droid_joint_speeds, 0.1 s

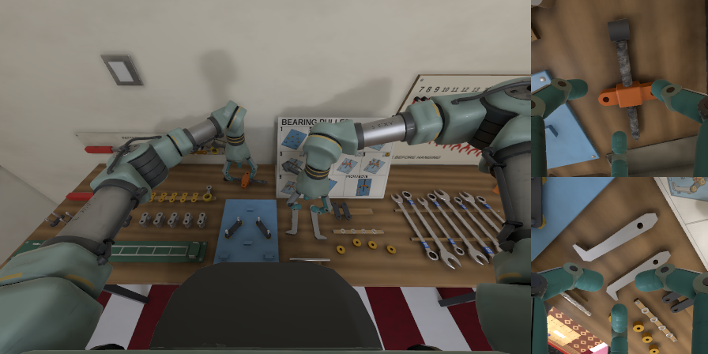R joints 107 31 -115 117 -108 81 -52, 440 -128 100, -1 0 -100, 35 -94 -1, 35, tips 0 -26 133, 22 13 133, -22 13 133. L joints 79 15 -77 64 -143 116 20, 621 100 67, -1 0 -100, 98 20 -1, 73, tips 0 45 146, 39 -22 147, -38 -22 146. Torso joints 332. Base. Head 0 46. Camera 122 0 568, 69 0 -73, 0 -100 0

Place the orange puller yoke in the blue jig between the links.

[0.00, 0.00, 0.00, 0.01, 0.00, 0.00, 0.00, 0.75, 0.000, 0.000, 0.000, 0.000, 0.000, 0.000, 0.000, 0.000, 0.000, -0.18, -0.03, 0.00, -0.05, -0.05, -0.26, 0.04, 0.48, 0.000, 0.000, 0.000, 0.000, 0.000, 0.000, 0.000, 0.000, 0.000, 0.000, 0.000, 0.000, 0.00, 0.00, 0.00]
